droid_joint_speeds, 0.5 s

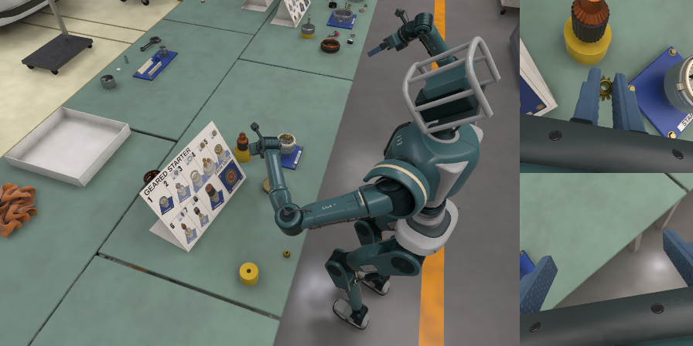R joints 80 73 -30 119 -102 108 43, 421 -384 424, 66 -10 -74, -16 -99 -1, 110. L joints 62 45 -62 93 -118 55 15, 616 174 149, 60 -36 -72, -51 -86 2, 13. Torso joints 386. Base. Camera -52 955 1171, 42 -50 -75, -77 -64 0

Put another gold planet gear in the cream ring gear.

[0.00, 0.00, 0.00, 0.00, 0.00, 0.00, 0.00, 0.00, 0.10, -0.39, -0.07, -0.04, 0.03, 0.10, -0.12, 1.00, 0.000, 0.000, 0.000, 0.000]
